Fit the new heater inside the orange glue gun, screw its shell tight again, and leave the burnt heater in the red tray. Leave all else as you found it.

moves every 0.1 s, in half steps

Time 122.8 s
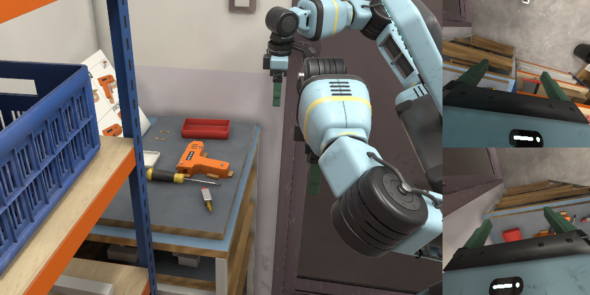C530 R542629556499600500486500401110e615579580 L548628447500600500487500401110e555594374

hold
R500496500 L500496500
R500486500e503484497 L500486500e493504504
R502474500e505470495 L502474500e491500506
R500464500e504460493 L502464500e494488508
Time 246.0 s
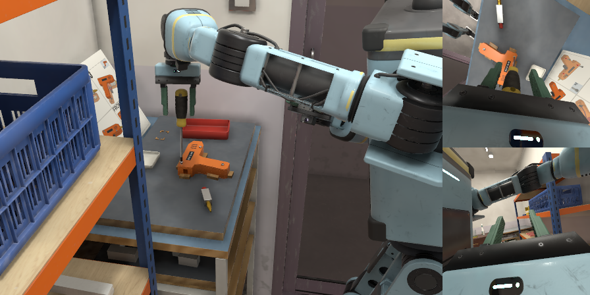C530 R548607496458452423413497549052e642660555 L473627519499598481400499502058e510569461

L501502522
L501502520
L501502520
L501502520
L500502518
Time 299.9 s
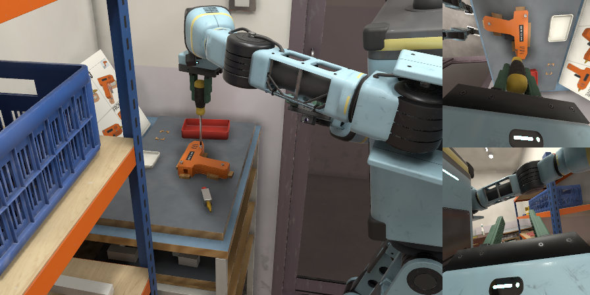C530 R548607496458452423413497549052e642659555 L486626541499600500406499535029e515573469

L499502502500442500500
hold
hold
L500494500500506500500
L502488500500520500500
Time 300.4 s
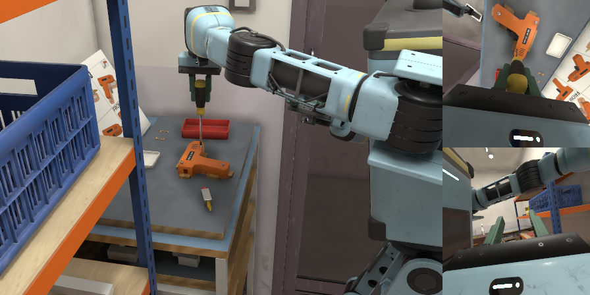C530 R548607496458452423413497549052e642659555 L486626541499600499401499511029e516573470

L501488498500558498500
L503496495500594498500
L501500496500610500500
L501500496500612500500
L501500496500612498500
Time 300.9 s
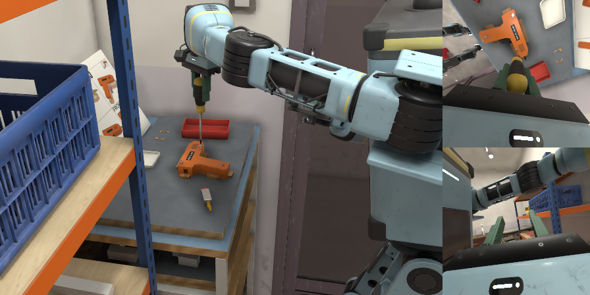C530 R548607496458452423413496549052e642659555 L486625540499600500441499581029e514572468

L501500496500614498500
L499500496500614500500
L497500495500612500500
L497500495500614498500
L497500497500614498500
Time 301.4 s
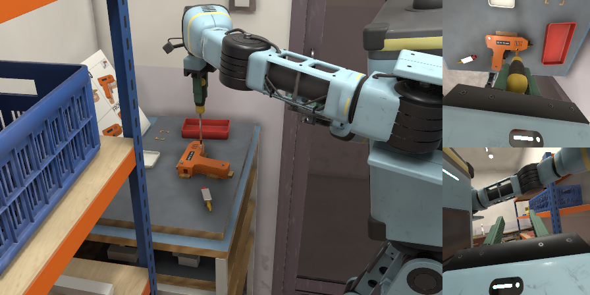C530 R548607496458452423413497549052e642659555 L486625539500600501543499590029e513573466

L496500499500614500500
L494500499500612500500
L496500499500610500500
L496500501500608498500
L497498503500608498500
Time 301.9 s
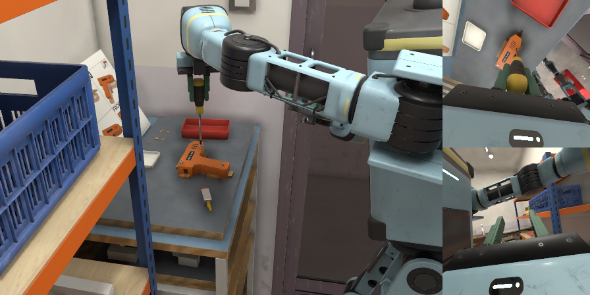C530 R548607496458452423413497549052e642659555 L485625538501600500600499506029e514573467

L497498505500608500500
L497500505500608500500
L497500503500608498500
L499500504500612498500
L499500504500614500500
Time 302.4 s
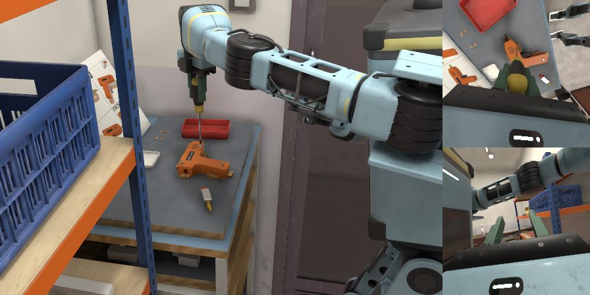C530 R548607496458452423413497549052e642659555 L484625540501600499557499418029e516574470

L501500504500614500500
L501500504500612498500
L501504504500578498500
L500512502500532500500
L500512498500472502500
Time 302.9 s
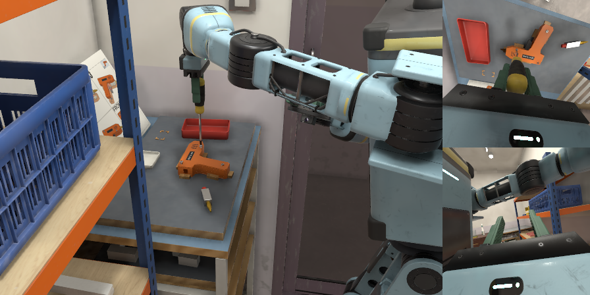C530 R548607496458452423413497549052e642659555 L484625541501600499482499402029e517574472

L499506496500418500500
L499502496500392500500
L499502496500388500500
L501502494500388500500
L501502494500388500500
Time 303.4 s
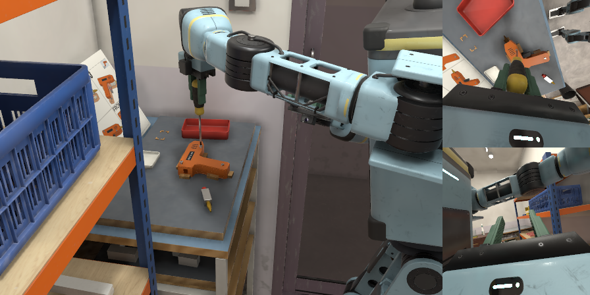C530 R548607496458452423413497549052e642659555 L484626540501600500568499427029e515575470

L503502495500390500500
L503502495498390500500
L505502497498390500500
L505502497500390500500
L506502499500390500500
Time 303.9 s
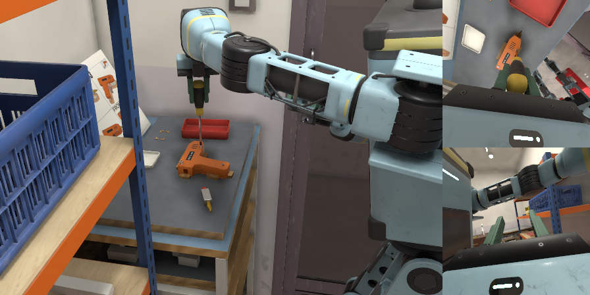C530 R548607496458452423413497549052e642659555 L485626539500600501597499523029e513574467

L506502499500390500500
L506502501500390500500
L504502501500390498500
L505502503500388498500
L505502505498386500500
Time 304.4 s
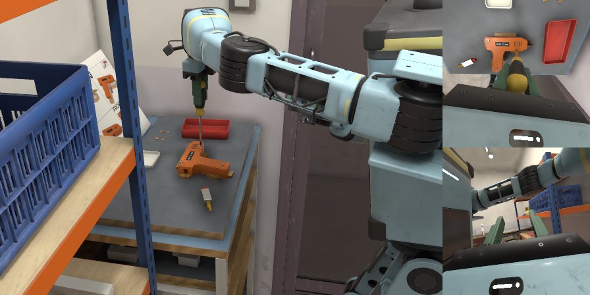C530 R548607496458452423413497549052e642659555 L486626539500600502538499592029e513574466

L503502505498386500500
L501502504500384500500
L501502504500382500500
L499502504500384500500
L499502504500386500500
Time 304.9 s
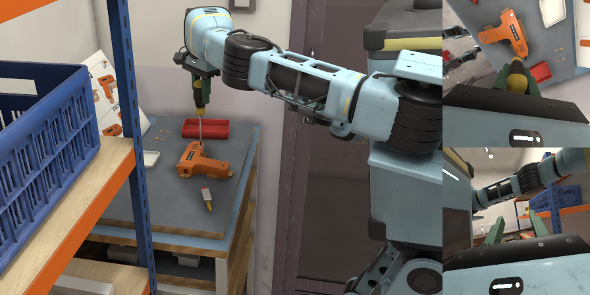C530 R548607496458452423413497549052e642659555 L486626540499600500427499569029e515573469

L499502504500384500500
L497502503500394500500
L499502502500438500500
L500502500500478500500
hold
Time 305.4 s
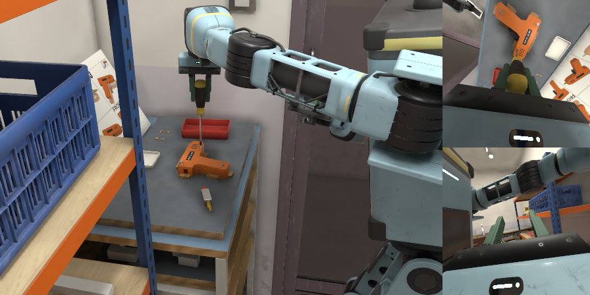C530 R548607496458452423413497549052e642659555 L486626541499600499400499503029e516573470

L500502500
L500500500500502500500
L500494500500508500500
L500488498500522500500
L501486498500560498500
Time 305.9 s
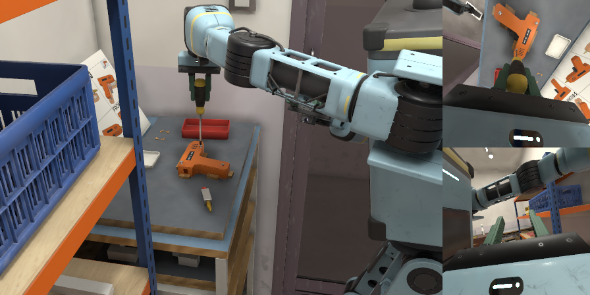C530 R548607496458452423413497549052e642659555 L486625541499600500401499511029e516573470

L503488497500596498500
L505492497500610500500
L504494493500610500500
L503496487500610498500
L506496484500612498500
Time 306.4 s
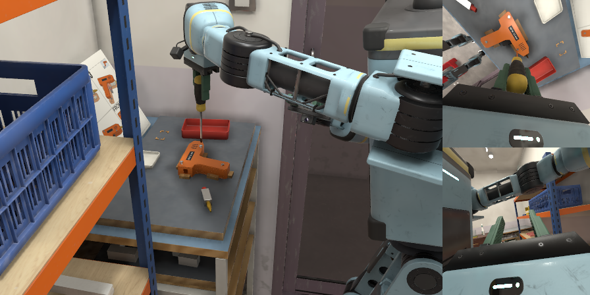C530 R548607496458452423413496549052e642659555 L487623539499600500445499584029e513572466

L509496479500612500500
L511496477500612500500
L512496472500612498500
L513496470500612498500e479492464
L513496470500612498500
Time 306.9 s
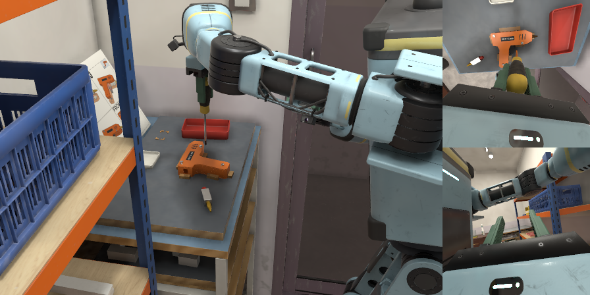C530 R548607496458452423413497549052e642660555 L490622533500600501547499588029e507571457

L515496469500612498500
L517496469500612498500
L517498469500612500500
L515498469500612500500
L516498471500612498500
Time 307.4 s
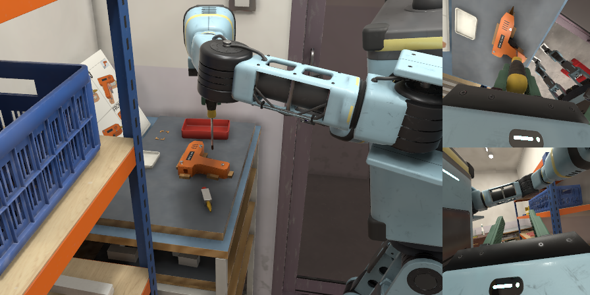C530 R548607496458452423413496549052e642660555 L494621524500600501600500491029e503571447

L514498474500612498500
L515498476500612498500
L516500480498612499500
L514500482498612500500
L511500487500612500500
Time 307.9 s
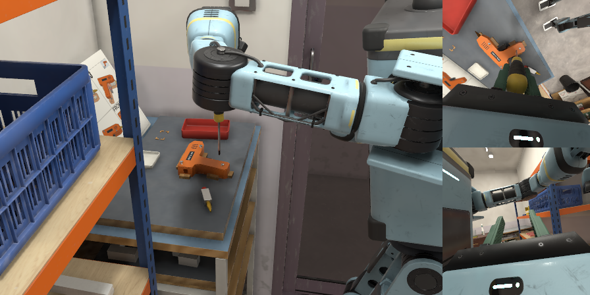C530 R548607496458452423413497549052e642660555 L498621518501600499549499413029e501572441

L510500491500612498500
L509502494500612498500
L508504498500612498500
L506504501500612498500
L505504503500612500500
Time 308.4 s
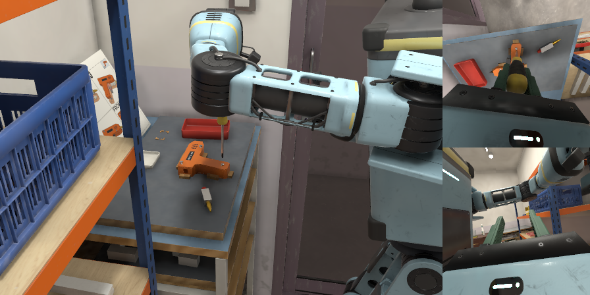C530 R548607496458452423413497549052e642660555 L501622516500600499439500421029e500574440

L504506501500612500500
L504508501500600500500
L502504500500560500500
L500500500500520500500
hold
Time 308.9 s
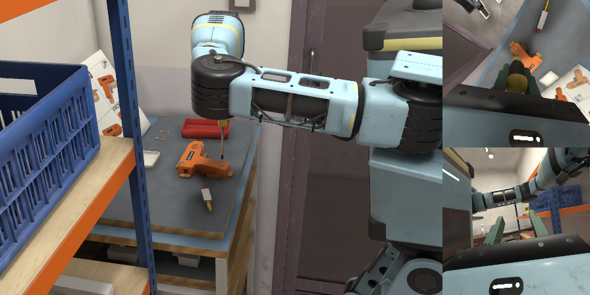C530 R548607496458452423413497549052e642660555 L501623516499600500402499478029e500575440

hold
L500500500500500500500
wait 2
L502508500
L502516500
L500516500
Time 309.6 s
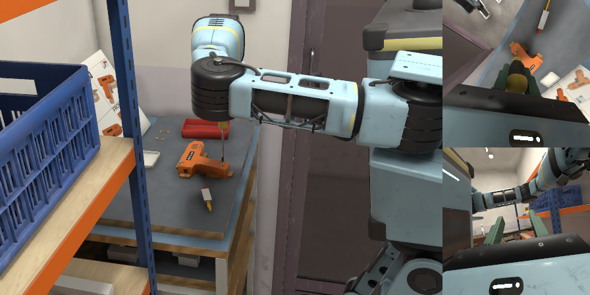C530 R548607496458452423413497549052e642660555 L502625516499600500402499478029e500576440

L500512502
L500512502
L500512500
L500510500
L500514500500498500500
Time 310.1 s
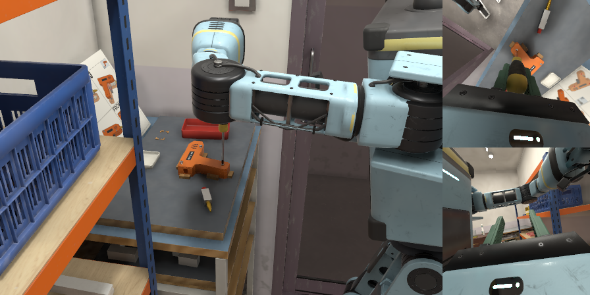C530 R548607496458452423413496549052e642660555 L502627517499600499402499478029e500577440

L498514500500488500500
L498514500500476498500
L498514499500462500500e497500497
L498514499500450500500
L496514499502440500500
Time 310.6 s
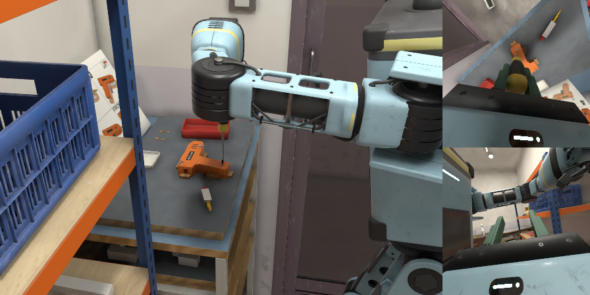C530 R548607496458452423413497549052e642660555 L501627517500600499415499448029e500577441

L496514499500434500500
L496514499500430500500
L497514497500430500500
L497514497502430500500
L497514497500430500500
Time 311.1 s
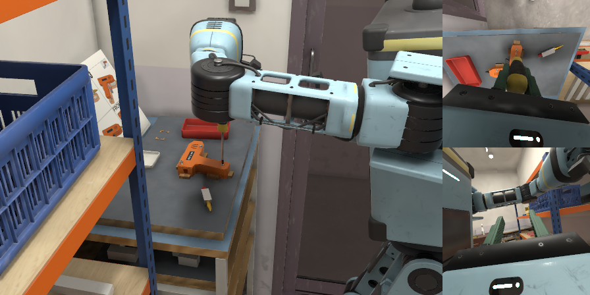C530 R548607496458452423413497549052e642660555 L501627516500600500463500407029e500577440

L497514497500430500500
L497514497500430500500
L497512497500430500500
L499512496500426500500
L499512496500416500500
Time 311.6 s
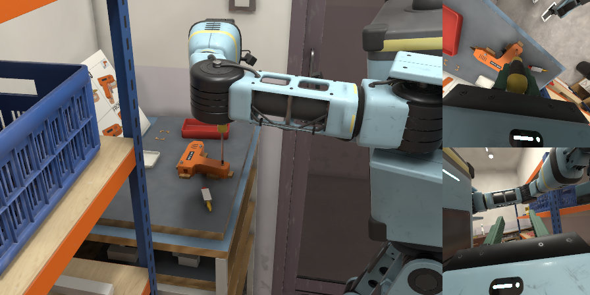C530 R548607496458452423413497549052e642660555 L500627515501600500530500405029e500577439

L499512496498404500500
L501512496498396500500
L502512493500392502500
L502512493500388502500e498498492
L503512495500386500500e499496494
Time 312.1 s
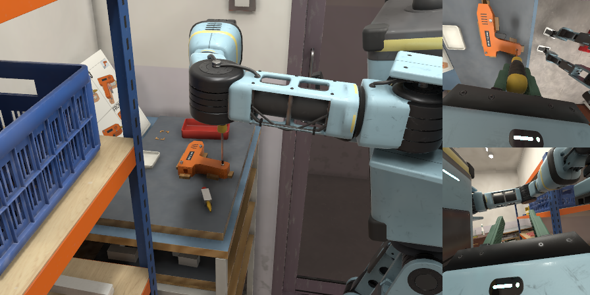C530 R548607496458452423413496549052e642660555 L501627514500600501597500474029e499577437

L503512497498386500500
L503512497498388500500
L503512497500390500500
L504512499500388500500
L504512501498388500500
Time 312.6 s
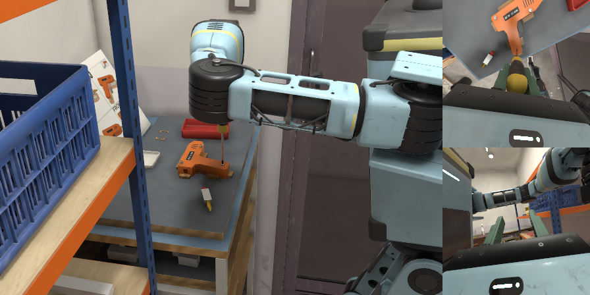C530 R548607496458452423413496549052e642660555 L502627514500600502577499563029e499576437

L504512501498388500500
L502512501500386500500
L502512501500382500500
L501512504500384500500
L501512504500382498500
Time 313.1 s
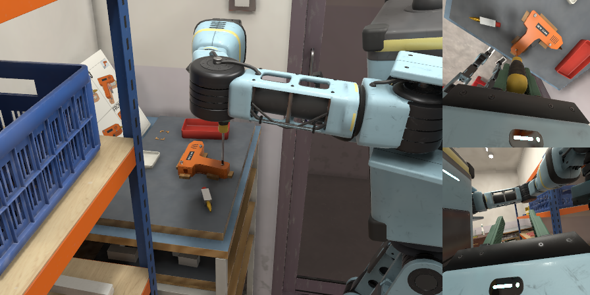C530 R548607496458452423413496549052e642660555 L503627515499600501481499598029e500575438

L499512504500382498500e502496508
L499512504500382500500
L499512502500408500500
L499512502500454500500
L500512500
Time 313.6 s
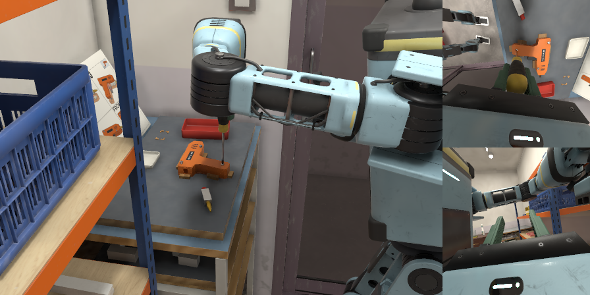C530 R548607496458452423413496549052e642660555 L502627516499600500413499549029e500574440

hold
hold
L500512500500500498500
hold
hold
L500500500500506498500
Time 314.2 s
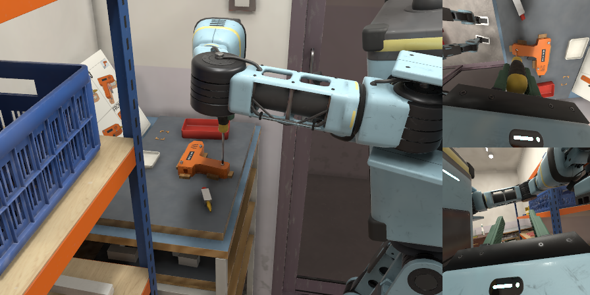C530 R548607496458452423413496549052e642660555 L502627516499600500413499549029e500574440

L500490498500518498500
L501488498500556498500
L503492495500594500500
L503500495500610500500
L499500496500612500500
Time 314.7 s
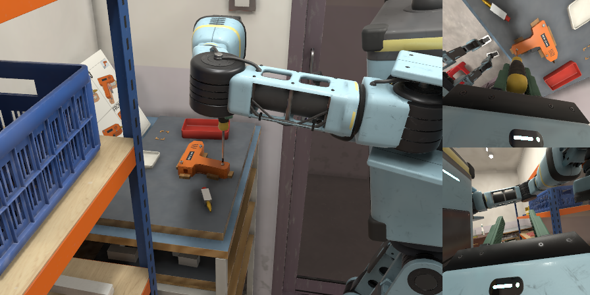C530 R548607496458452423413496549052e642660555 L503625515499600500458499591029e500574439

L497502495500614498500
L497502495500612498500
L497502497500614500500
L497500497500614500500
L496500499500612500500
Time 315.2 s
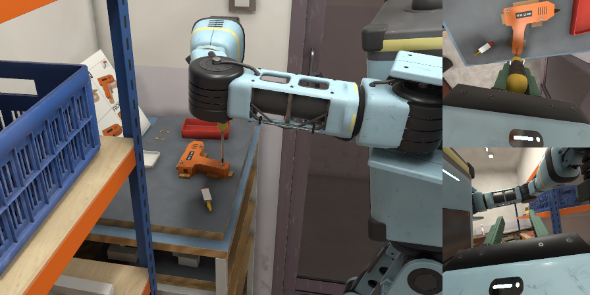C530 R548607496458452423413496549052e642660555 L502625514500600501560500580029e499575437

L496500499500614498500
L496500499500614498500
L496500501500612500500
L497502503500612500500
L497502503500614500500
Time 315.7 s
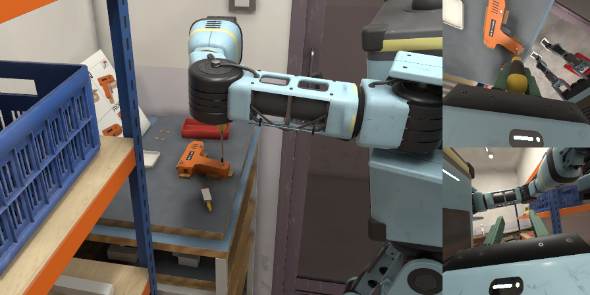C530 R548607496458452423413496549052e642660555 L501625514500600501599500485029e499576438

L497500503500614500500
L497500505500614498500
L499500504500614498500
L499500504500614500500
L501500504500612500500
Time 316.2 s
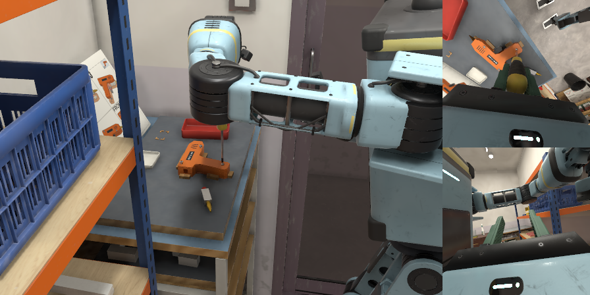C530 R548607496458452423413497549052e642660555 L500625515501600500533500406029e500577439

L501500506498612500500
L503500505500614500500e504494507
L503502503500606498500
L500508502500566500500
L500516500500516500500
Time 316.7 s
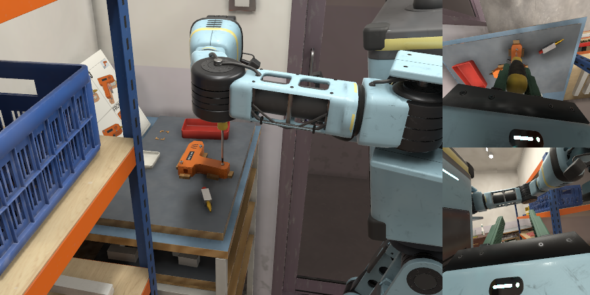C530 R548607496458452423413497549052e642659555 L501626516500600500445500417029e500577440

L500510498500454500500
L497504497500408500500
L497504495500388500500
L497504495500384500500
L499504494500384500500
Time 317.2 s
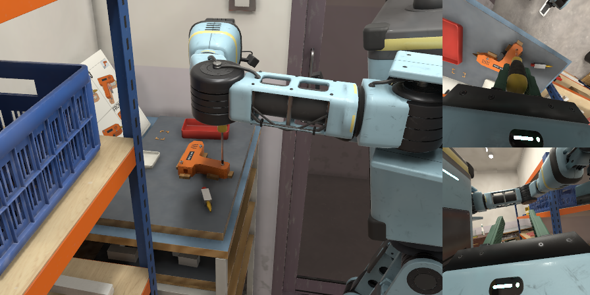C530 R548607496458452423413497549052e642659555 L500627516501600500519500402029e500578439

L501502496500384500500
L501504496498382500500
L503504495498384500500
L503504495500384502500
L503504495500384502500e497494495
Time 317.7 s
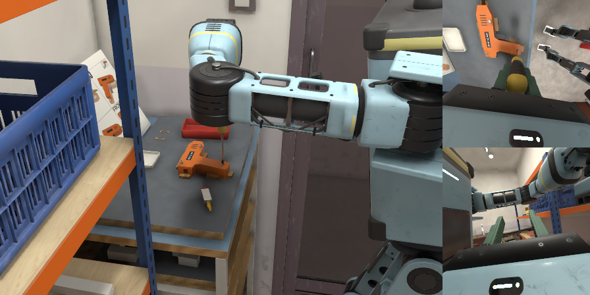C530 R548607496458452423413497549052e642659555 L501627514500600501596500471029e500578438

L503504497500384500500
L504504499500384500500
L506504499500382500500
L504504501500384500500
L504504501498386500500
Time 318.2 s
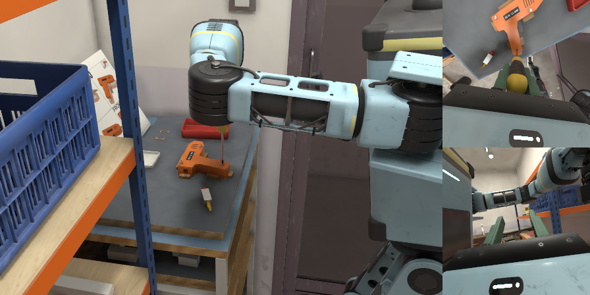C530 R548607496458452423413496549052e642660555 L502627514500600501570499572029e499577437

L505504503498384500500
L503504503500384500500
L503504503500382500500
L501504504500382500500
L501504504500384500500
